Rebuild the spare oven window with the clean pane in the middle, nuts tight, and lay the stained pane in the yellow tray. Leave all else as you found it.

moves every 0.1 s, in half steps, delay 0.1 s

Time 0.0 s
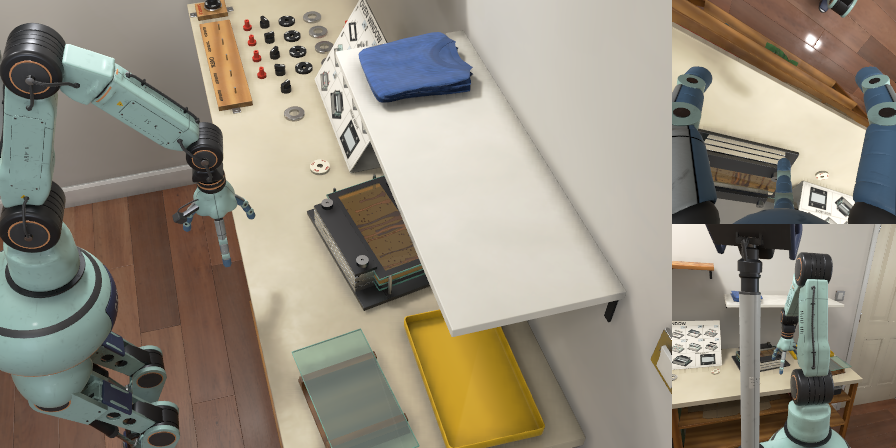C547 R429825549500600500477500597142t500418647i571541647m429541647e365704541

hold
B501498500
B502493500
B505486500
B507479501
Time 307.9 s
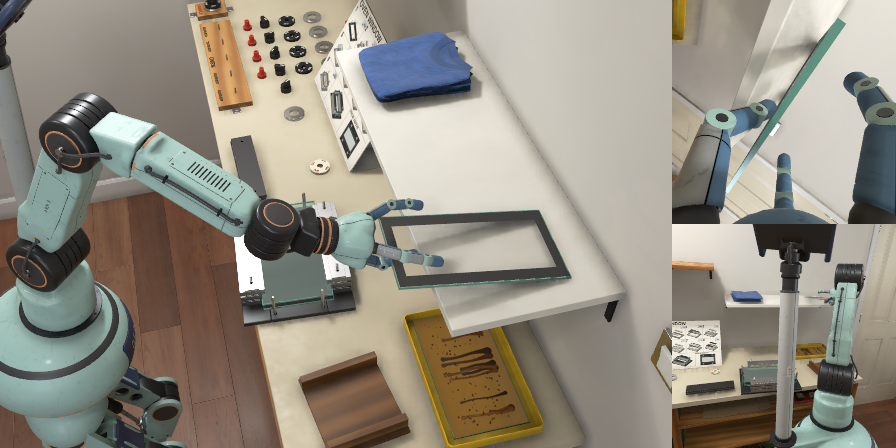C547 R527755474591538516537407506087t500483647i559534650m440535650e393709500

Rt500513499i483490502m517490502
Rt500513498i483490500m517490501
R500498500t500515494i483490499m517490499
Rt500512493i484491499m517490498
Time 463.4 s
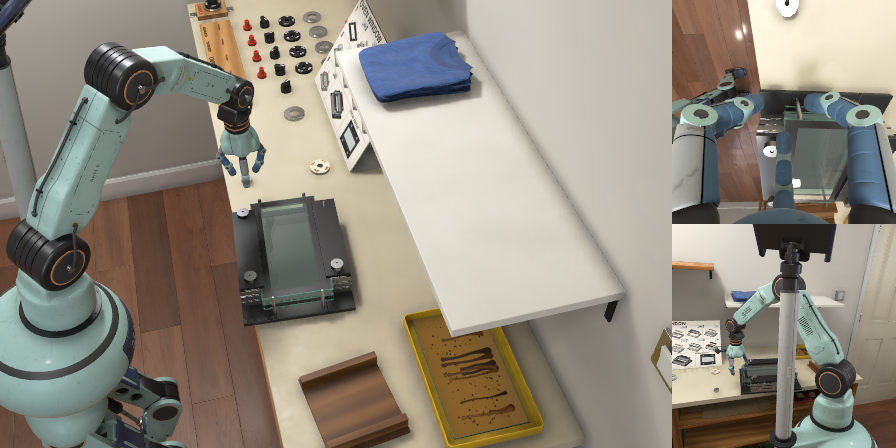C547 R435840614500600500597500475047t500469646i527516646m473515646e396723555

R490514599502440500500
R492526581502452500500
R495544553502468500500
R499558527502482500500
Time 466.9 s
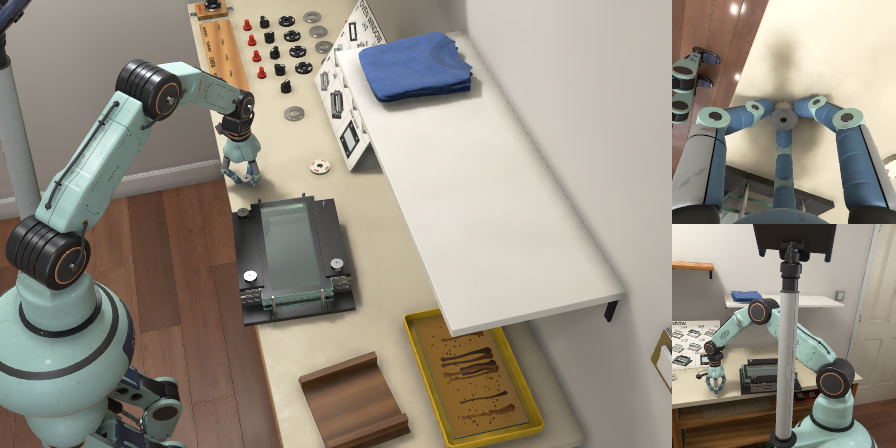C547 R432868637500600501597500522026t500478647i517510647m481511647e401748578

Rt500517492i480489488m521488488
Rt500515493i483491490m519490490
hold
Ri484490490m518490490
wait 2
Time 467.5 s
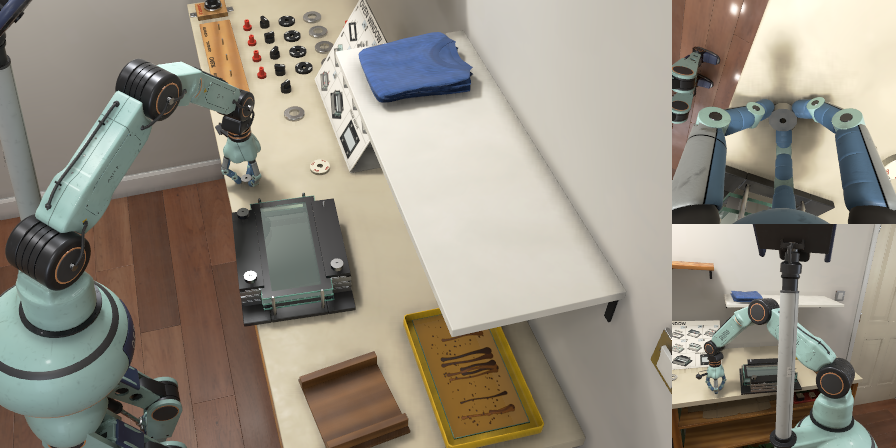C547 R432868637500600500597500522022t500480646i516509646m483510646e401748578

R500496500
R500474500
R500446500
R500424500
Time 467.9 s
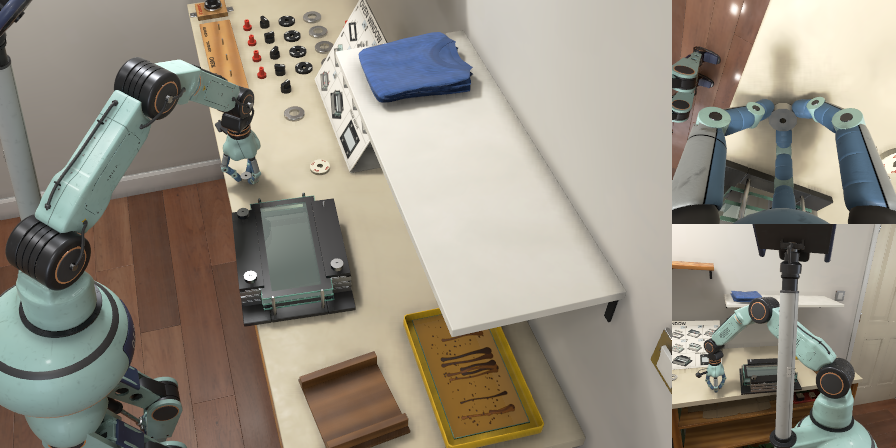C547 R432864637500600501597500522022t500480646i516509646m483510646e400747577

R500414498
R505420495498490500500
R514430488498474500500t500515493i482490489m519489489
R528450479500450500500t500514493i483490490m518490490
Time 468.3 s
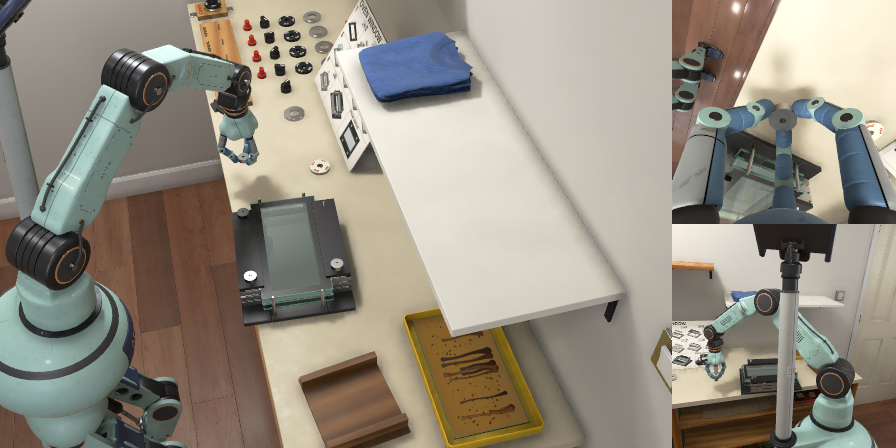C547 R432847636500600500596500528022t500480646i516509646m483510646e397738572

R542466469500428500500t500515493i482490490m519489490
R554482459498410500500t500517491i480488487m522488487
R558490454500396500500t500519490i478487485m524486485
R558494452500392500500t500520490i476486484m525486484
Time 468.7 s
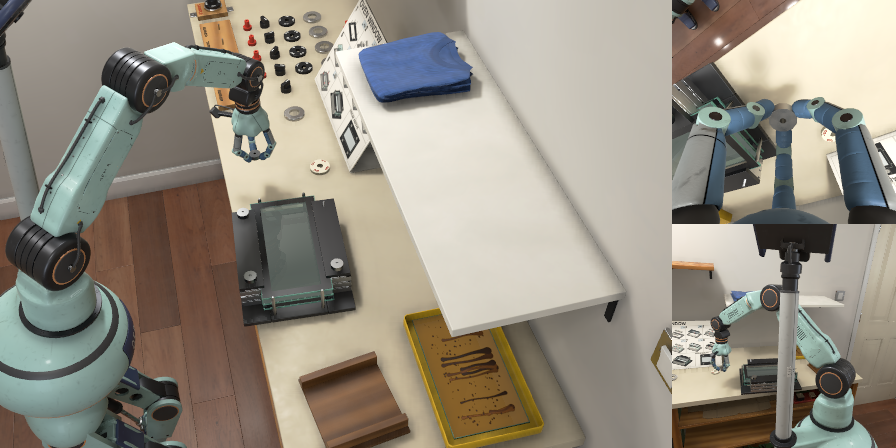C547 R442840628500600500564500577022t500481646i516509646m483510646e399734566

R558496452500392498500m525485484
R560496454500392498500
R560494454498392499500
R560494452498392499500
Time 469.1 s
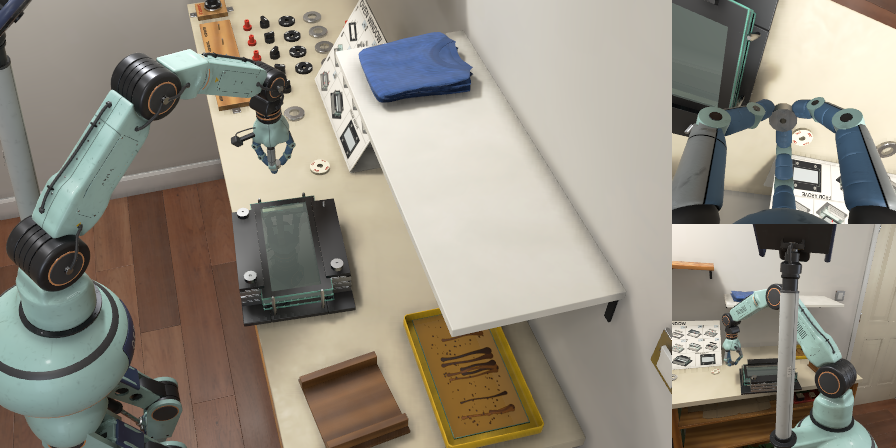C547 R455839618499600500489500599022t500481645i515509646m483510646e405734561

R560494452500390498500
R558496452500392500500
R560496452500390498500
R558494454500394498500
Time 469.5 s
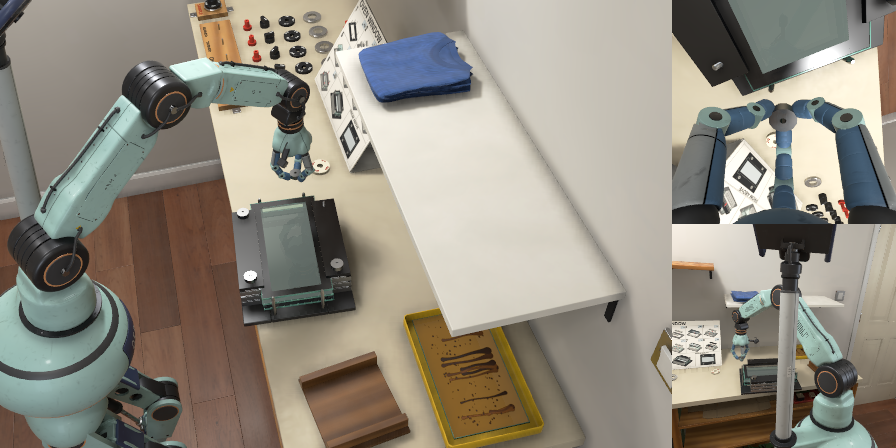C547 R468838607499600500419499558022t500481645i515509646m483510646e411735556

R557494455500394498500
R551496458500404498500
R545496466500420498500
R531496476500444500500
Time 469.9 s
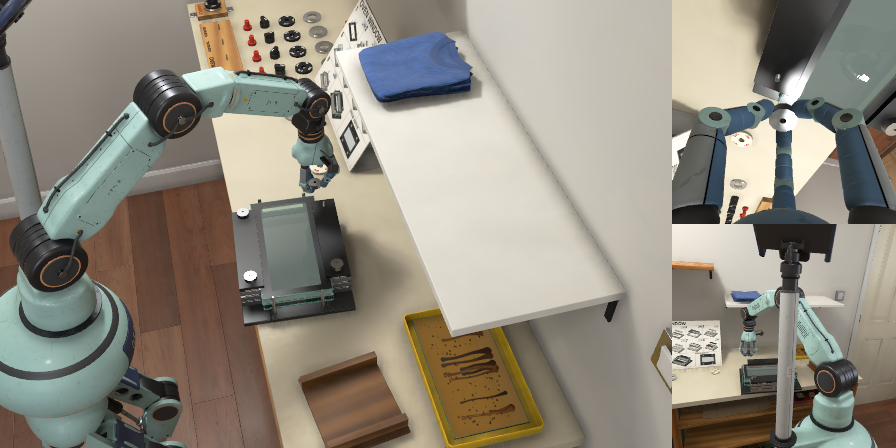C547 R480837598500600500401500489022t500481645i515509646m483510646e416737552

R517498485500466500500
R509500494500484498500
Rt500515493i483489489m519489489
Rt500513494i484490491m518490491
